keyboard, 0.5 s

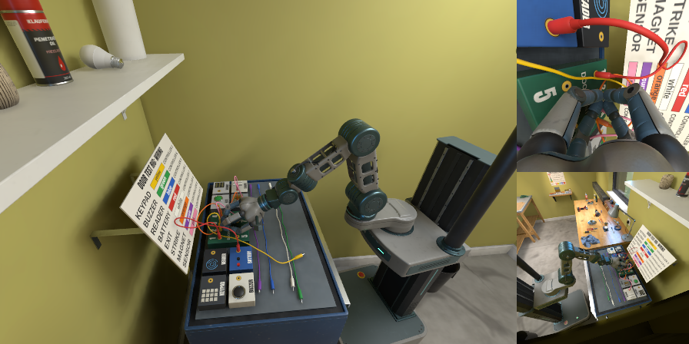R -131 645 620, -85 53 -7, -43 -60 67, 4, tips 0 -11 158, 14 0 155, 0 12 156, -12 0 158. Base. Camera 1676, -1 55 83, 100 1 0

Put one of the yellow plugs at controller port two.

> r7 x4
